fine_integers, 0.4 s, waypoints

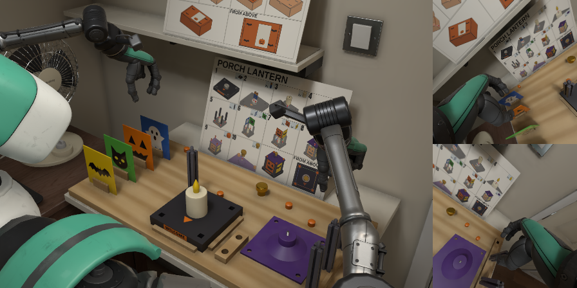R 597 -268 1039, 2 1 -100, 100 -1 2, 40, tips 15 19 125, 24 74 126, 6 74 125, -10 40 66, -21 39 60. L 574 228 1106, 0 1 -100, -100 2 0, 40, tips 15 -19 124, 24 -74 125, 7 -74 125, -10 -41 66, -21 -39 59. Base. Camera -119 -508 1556, 69 51 -52, 59 -81 0
59663,-26808,103917,22230,22111,240,4026,1457,1894,12454,2368,7403,12585,598,7437,12528,-991,3996,6588,-2116,3939,5957,57399,22769,110635,-21953,22390,38,3964,1482,-1937,12436,2402,-7408,12546,671,-7394,12525,-1025,-4054,6610,-2111,-3900,5929,0,0,0

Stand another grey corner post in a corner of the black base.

60093,-31654,102659,22252,22075,197,3987,1467,1869,12455,2365,7408,12583,595,7443,12525,-996,3997,6566,-2093,3949,5958,57403,22782,110627,-21951,22385,48,3997,1495,-1881,12435,2399,-7480,12540,668,-7400,12521,-1029,-4057,6619,-2074,-3896,5924,3,9,-3
